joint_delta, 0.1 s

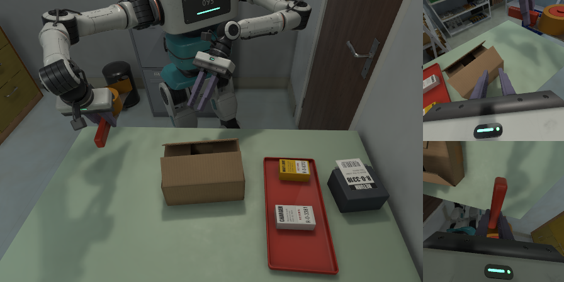R joints 117 63 -121 62 -66 115 -156, 387 -499 218, -40 20 -89, -43 -90 0, 22. L joints 83 6 -85 98 -123 52 36, 448 -228 206, 32 -70 -64, -91 -42 0, 30. Torso joints 356. Base. Camera 1086 -500 736, -63 31 -71, 50 87 -6

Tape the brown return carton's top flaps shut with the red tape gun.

R498495500493503507498478 L500501500502500501501500 B502500500
